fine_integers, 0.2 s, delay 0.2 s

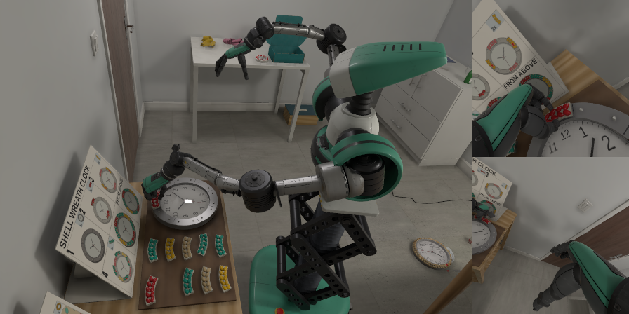R 441 -309 410, 0 0 -100, 100 0 0, 96, tips 15 -12 123, 21 106 124, 4 106 125, -13 107 122, -28 104 102. L 668 74 53, -1 0 -100, -97 -24 1, 11, tips 15 -28 124, 15 -65 125, 7 -44 67, -10 -41 59, -22 -41 54. Base. Camera 369 909 955, 1 -79 -62, -99 -9 10
44145,-30905,41025,-22194,-22204,36,9600,1494,-1203,12307,2112,10564,12424,394,10632,12533,-1255,10668,12163,-2816,10435,10223,66838,7446,5306,24674,-19329,-165,1134,1493,-2810,12415,1498,-6491,12515,656,-4396,6668,-1033,-4120,5949,-2165,-4093,5375,0,0,0

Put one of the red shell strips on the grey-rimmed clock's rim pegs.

44137,-30900,41030,-22194,-22204,36,9600,1492,-1200,12307,2113,10562,12425,393,10631,12533,-1256,10666,12164,-2816,10434,10224,66861,7430,5561,24673,-19332,-161,1472,1483,-2544,12428,1512,-6655,12519,642,-4392,6714,-1057,-4146,5939,-2082,-4006,5437,-5,-27,0
